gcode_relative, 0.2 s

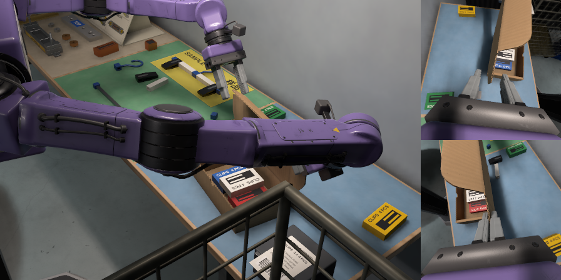R 618 -302 965, -7 64 -77, 99 10 0, 6. L 593 -12 988, 7 -64 -77, -99 -10 0, 44. Base. Camera 149 -969 1632, 29 74 -60, 93 -36 1

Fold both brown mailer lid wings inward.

T1 G91 G1 X0.0 Y0.0 Z0.0 A0.0 B0.0 C0.0 S5.5
T2 G91 G1 X2.3 Y-8.6 Z-11.2
